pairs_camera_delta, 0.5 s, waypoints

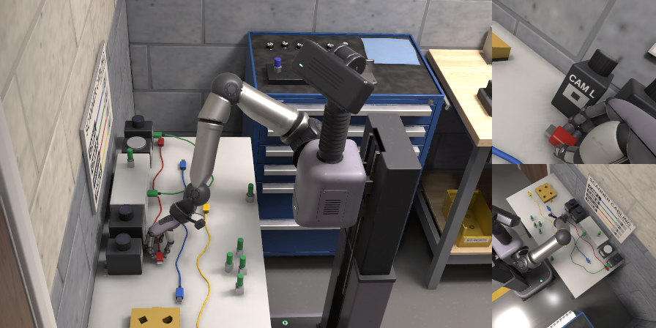R -238 249 1701, -9 94 33, -97 0 -24, 14, tips 13 27 104, 19 54 105, 4 53 105, -8 34 52. Base. Camera 1311, 5 -77 -64

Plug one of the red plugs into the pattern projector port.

position x=+26 y=-33 z=-69 rotation rx=-0.7 ry=+8.1 rz=+6.8 grip=-14 thumb thumb_x=+4 thumb_y=+30 thumb_z=-15 index index_x=-2 index_y=-16 index_z=-6 middle middle_x=+0 middle_y=-15 middle_z=-7 ring ring_x=+0 ring_y=+0 ring_z=-3 | base forward=+0 left=+0 turn_left=+0.0
